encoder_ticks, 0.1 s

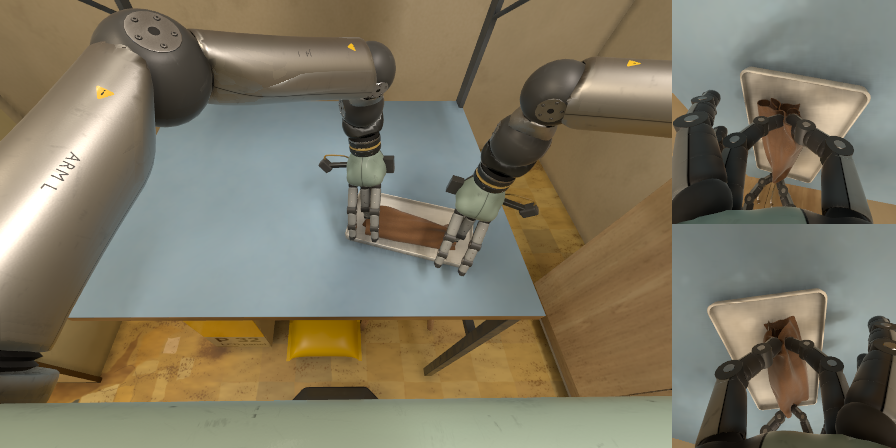R joints 109 51 -118 115 -69 8 -9, 475 -251 50, -1 9 -100, -94 33 4, 1, tips 0 -12 144, 23 93 136, 0 7 147, -23 93 136. L joints 100 -6 -117 62 -66 39 -34, 533 -83 43, -26 -14 -95, 93 -28 -22, 0, tips 0 11 143, 23 -78 145, 0 -6 144, -23 -78 145. Torso joints 680. Base. Camera 128 -3 575, 57 0 -82, -1 -100 0
3288,2633,707,3352,1262,2143,1946,1,0,-12,144,23,93,136,0,7,147,-23,93,136,3187,1974,715,2752,1297,2492,1661,0,0,11,143,23,-78,145,0,-6,144,-23,-78,145,680,0,0,2048

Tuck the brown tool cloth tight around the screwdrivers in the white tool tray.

3283,2628,707,3335,1264,2144,1935,0,0,-7,143,23,93,136,0,-1,143,-23,93,137,3186,1960,703,2724,1298,2506,1650,0,0,-12,130,23,-78,145,0,26,123,-23,-78,145,680,0,0,2048
